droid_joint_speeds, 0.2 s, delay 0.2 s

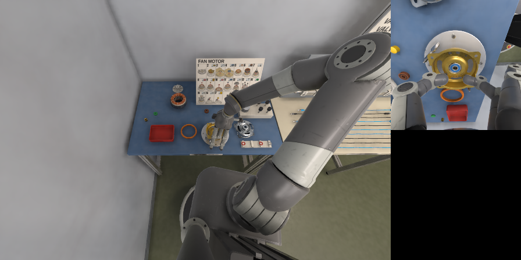R joints 28 47 45 128 -59 29 -139, 451 139 67, -3 19 -98, -99 -13 1, 30, tips 0 -28 158, 30 117 163, 0 25 160, -30 120 160. Torso joints 873. Base. Camera 3 170 873, 46 10 -88, 21 -98 0

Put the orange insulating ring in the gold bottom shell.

[-0.22, -0.12, -0.01, 0.03, 0.01, 0.03, 0.21, 0.85, 0.000, 0.025, 0.000, 0.000, 0.000, 0.000, 0.000, -0.024, 0.000, 0.000, 0.000, 0.000, 0.001, 0.000, 0.000, 0.00]
